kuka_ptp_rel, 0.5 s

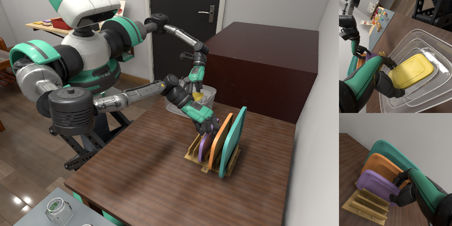R joints 101 23 -101 104 36 -77 92, 567 20 920, 26 -1 -96, 96 0 26, 25, tips 15 27 124, 24 67 125, 7 67 126, -10 40 66, -21 40 59. L joints 63 94 -64 118 123 -57 -85, 401 296 890, 24 -2 -97, 4 100 -1, 70, tips 15 -4 124, 23 -90 125, 6 -88 125, -10 -43 56, -22 -42 51. Torso joints 217. Base. Camera 740 -557 1427, -40 71 -58, 87 49 0

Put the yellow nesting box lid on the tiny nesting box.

R: GRIP(25.0)
L: GRIP(82.3)
L: SET_thumb({thumb_x -0.7, thumb_y 8.5, thumb_z -0.2})
L: SET_index({index_x 0.2, index_y -8.3, index_z 0.0})
L: SET_middle({middle_x 0.0, middle_y -9.1, middle_z 0.1})
L: SET_ring({ring_x 0.2, ring_y 0.3, ring_z 3.2})
L: SET_little({little_x 0.6, little_y 2.0, little_z 2.0})
